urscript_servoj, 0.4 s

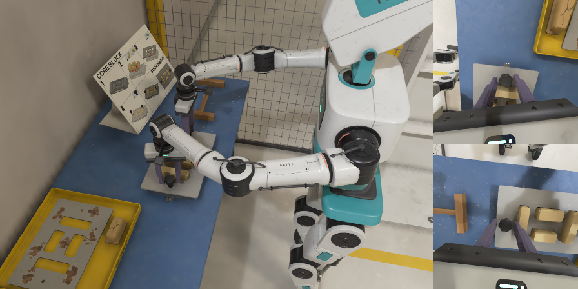R joints 78 5 -72 44 69 -93 -142, 607 -87 908, 0 0 -100, 3 100 0, 48. L joints 84 20 -88 55 -95 86 142, 605 173 908, 1 0 -100, 96 29 0, 48. Torso joints 393. Base. Camera 267 928 1942, 15 -67 -73, -98 -22 0
servoj([1.3619, 0.0850, -1.2514, 0.7596, 1.2098, -1.6249, -2.4793]) # right
rq_move(159) # right
servoj([1.4624, 0.3518, -1.5336, 0.9607, -1.6547, 1.5059, 2.4712]) # left
rq_move(159) # left
set_torso([0.393])
set_base([0.000, 0.000, 0.0000])

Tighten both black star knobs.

servoj([1.3608, 0.0865, -1.2505, 0.7655, 1.2089, -1.6263, -2.4766]) # right
rq_move(238) # right
servoj([1.4635, 0.3423, -1.5345, 0.9421, -1.6513, 1.5134, 2.4625]) # left
rq_move(238) # left
set_base([0.000, 0.000, -0.0001])
